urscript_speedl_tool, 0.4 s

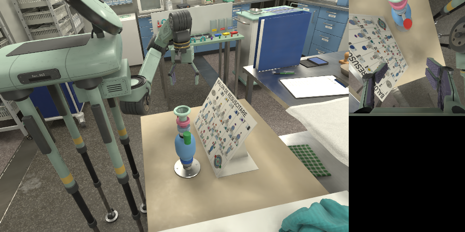R 5 412 855, 0 100 0, -97 0 26, 90. Base. Camera 767, -5 57 82, 100 10 0

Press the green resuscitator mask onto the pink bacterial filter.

halt
